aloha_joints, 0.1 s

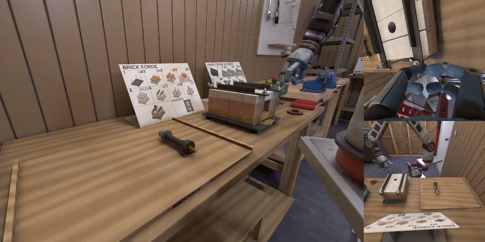R joints 94 36 99 25 60 22, 318 -532 995, 38 17 -91, -57 -73 -38, 0, tips 1 -1 148, 18 11 109, -18 11 109, -18 -11 109. Torso joints 457. Base. Camera 501 288 1096, 30 -89 -34, -95 -32 -1
[1.634, 0.620, 1.724, 0.436, 1.051, 0.376, 0.00, 0.001, -0.001, 0.148, 0.018, 0.011, 0.109, -0.018, 0.011, 0.109, -0.018, -0.011, 0.109, 0.457, 0.000, 0.000, 0.000]

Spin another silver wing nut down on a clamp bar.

[1.633, 0.578, 1.806, 0.443, 1.016, 0.357, 0.00, 0.000, 0.001, 0.146, 0.018, 0.011, 0.108, -0.018, 0.011, 0.109, -0.018, -0.011, 0.109, 0.457, 0.000, 0.000, 0.000]
